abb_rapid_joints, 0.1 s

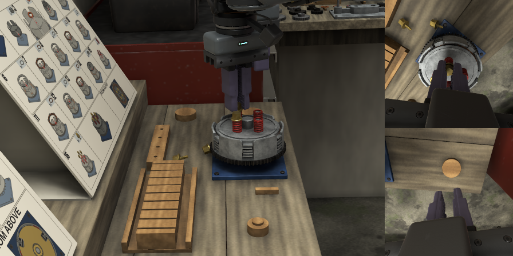R joints -20 3 -10 107 7 -87 -11, 309 -201 120, 0 0 -100, 26 -97 0, 17. L joints 7 -2 -36 78 -37 -85 10, 357 -20 108, -1 0 -100, -89 -45 0, 12. Torso joints 786. Base. Camera 374 922 468, 6 -92 -40, -100 -4 -5
T_ROB_R: MoveAbsJ [-19.6,3.2,-10.4,106.6,7.4,-86.7,-11.5], vmax, fine, tool0;
T_ROB_R: g_MoveTo 16.7;
T_ROB_L: MoveAbsJ [7.4,-1.7,-36.3,78.5,-37.0,-84.7,10.0], vmax, fine, tool0;
T_ROB_L: g_MoveTo 11.7;
Set_torso [786.5];
Set_base [0.0,0.0,0.0];

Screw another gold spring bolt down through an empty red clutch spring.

T_ROB_L: MoveAbsJ [10.5,-1.1,-37.5,76.2,-48.7,-82.9,-3.4], vmax, fine, tool0;
T_ROB_L: g_MoveTo 0.0;
Set_base [-0.1,0.1,0.0];
